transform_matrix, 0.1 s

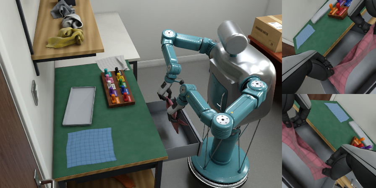R 451 -90 856, -31 -3 -95, 95 9 -31, 0, tips 15 31 124, 21 44 123, 4 45 124. L 451 95 857, -32 3 -95, -94 8 32, 0, tips 19 -46 122, 21 -61 125, 4 -54 123. Base. Camera 933 1130 1901, -20 -77 -61, -97 24 1
right matrix: -0.090 0.946 -0.313 0.451 0.996 0.086 -0.028 -0.090 0.000 -0.314 -0.949 0.856; gripper: 0.000; thumb: 0.015 0.031 0.124; index: 0.021 0.044 0.123; middle: 0.004 0.045 0.124
left matrix: -0.082 -0.945 -0.318 0.451 -0.997 0.078 0.025 0.095 0.001 0.319 -0.948 0.857; gripper: 0.000; thumb: 0.019 -0.046 0.122; index: 0.021 -0.061 0.125; middle: 0.004 -0.054 0.123
base: 0.000 0.000 0.000

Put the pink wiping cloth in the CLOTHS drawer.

right matrix: -0.090 0.930 -0.357 0.436 0.996 0.085 -0.031 -0.090 0.002 -0.358 -0.934 0.835; thumb: 0.017 0.050 0.118; index: 0.019 0.035 0.118; middle: 0.005 0.041 0.122
left matrix: -0.082 -0.930 -0.359 0.436 -0.997 0.077 0.030 0.095 0.000 0.361 -0.933 0.836; thumb: 0.018 -0.058 0.117; index: 0.020 -0.047 0.120; middle: 0.004 -0.052 0.123
